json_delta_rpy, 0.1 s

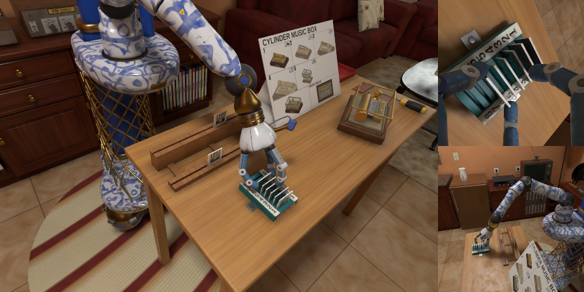R 740 71 65, 55 3 -83, 44 -86 26, 53, tips 0 -37 147, 26 15 146, -31 18 146. Base. Camera 977 -313 555, -56 49 -67, 61 79 7

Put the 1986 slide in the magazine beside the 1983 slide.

{"arm": {"position": {"x": -0.4, "y": 0.5, "z": -2.1}, "rotation": {"roll": -0.4, "pitch": 0.0, "yaw": 0.0}, "grip": 0.26}}
